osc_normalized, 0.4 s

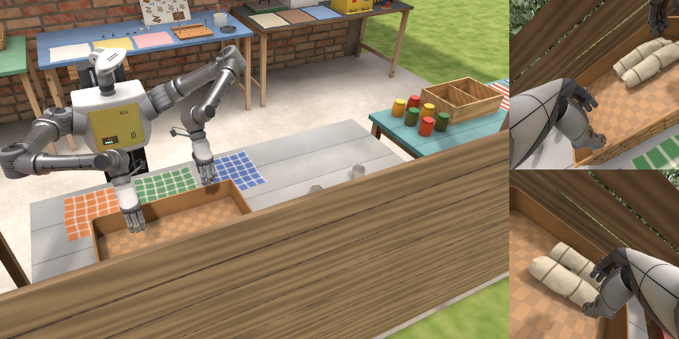R 696 -35 170, 2 0 -100, 100 1 2, 52, tips 13 17 134, 25 85 136, 6 85 136, -11 85 132. L 576 248 193, 0 0 -100, -100 -1 0, 56, tips 13 -15 134, 25 -87 136, 7 -87 136, -11 -86 131. Base. Camera 1759 -70 1188, -71 33 -62, 42 91 0

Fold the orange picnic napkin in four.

[-0.512, -0.151, 0.014, 0.000, 0.000, 0.000, 0.03, 0.001, -0.011, -0.006, 0.000, -0.002, 0.000, 0.000, -0.002, 0.000, 0.000, 0.000, 0.000, -0.275, -0.274, -0.044, 0.000, 0.000, 0.000, 0.21, 0.010, -0.096, -0.010, -0.003, 0.073, -0.009, 0.000, 0.053, -0.009, 0.000, 0.016, 0.000, 0.000, 0.000, 0.000]
